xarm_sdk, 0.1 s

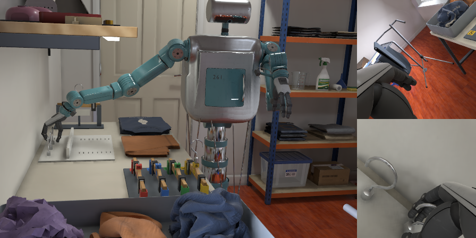R 121 -834 31, 0 1 -100, 2 -100 -1, 25, tips 15 27 124, 24 67 126, 7 67 125. L 545 118 266, 0 0 -100, -100 0 0, 96, tips 15 12 123, 21 -106 124, 4 -106 125. Base. Camera 2006 -492 548, -97 14 -21, 13 99 4
right.set_servo_cartesian([121.0, -834.1, 30.7, -179.6, 0.2, 1.1])
right.set_gripper_position(222)
right.move_thumb(15.1, 26.9, 124.4)
right.move_index(24.2, 66.9, 125.7)
right.move_middle(6.6, 67.0, 125.2)
left.set_servo_cartesian([544.6, 118.4, 266.3, 179.8, 0.0, -90.0])
left.set_gripper_position(850)
left.move_thumb(15.1, 12.0, 123.1)
left.move_index(21.2, -105.6, 124.2)
left.move_middle(4.1, -106.2, 125.3)
base.move(0.0, 0.0, 0.0)

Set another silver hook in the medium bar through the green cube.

right.set_servo_cartesian([121.2, -834.7, 25.1, -179.7, 0.2, 1.1])
right.set_gripper_position(219)
right.move_index(24.2, 66.8, 125.7)
right.move_middle(6.9, 67.2, 125.3)
left.set_servo_cartesian([544.6, 118.4, 266.2, 179.8, 0.0, -90.0])
base.move(0.0, -0.1, 0.0)
